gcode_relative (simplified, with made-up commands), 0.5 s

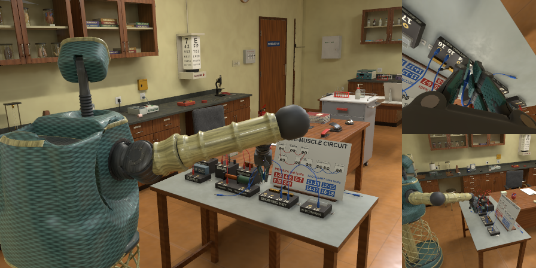R 704 -472 181, 33 6 -94, -19 98 0, 10. Base. Camera -906 -936 817, 87 43 -24, 44 -90 -4

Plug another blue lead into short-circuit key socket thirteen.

G91 G1 X74.8 Y17.3 Z-49.2 A2.3 B-13.1 C-11.4 S0.0
